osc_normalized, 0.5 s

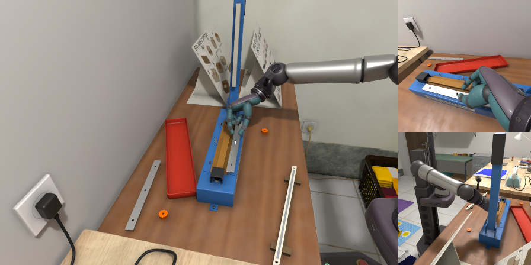R 495 -316 101, 16 66 -74, 97 -26 -2, 3, tips 15 34 124, 16 60 126, 6 43 74, -10 40 66, -21 39 59. Base. Camera 607 360 596, 1 -81 -59, -100 1 -4

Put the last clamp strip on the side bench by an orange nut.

[0.004, -0.003, -0.059, 0.000, 0.000, 0.000, 0.94, 0.000, 0.000, 0.000, 0.000, 0.000, 0.000, 0.000, 0.000, 0.000, 0.000, 0.000, 0.000, 0.000, 0.000, 0.000, 0.000, 0.000, 0.000]
